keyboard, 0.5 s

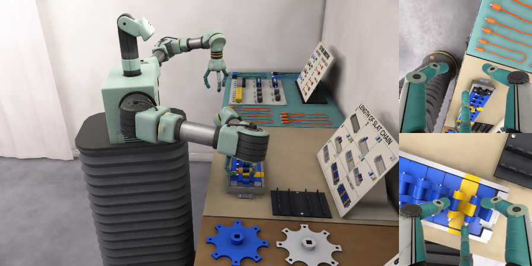R 148 747 1134, 30 95 6, -30 16 -94, 67, tips 0 -41 143, 35 20 143, -39 21 143. L 67 593 1681, 0 100 0, 77 0 63, 72, tips 0 44 146, 38 -22 147, -38 -22 146. Base. Camera 807, -2 45 89, 100 4 0

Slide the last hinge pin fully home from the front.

R> a11 r13 w1 j1 x4 middle 3 0 1
